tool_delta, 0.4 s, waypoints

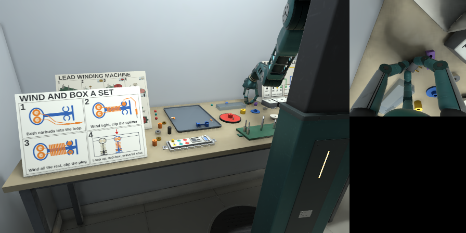R 505 448 1305, 0 100 0, 37 0 -93, 19, tips 0 -5 152, 21 12 152, -21 12 152. Base. Camera 468, 0 40 92, 100 -1 0

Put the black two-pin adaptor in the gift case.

R487504404507503490497t500501499i498499499m502499499 B500500500
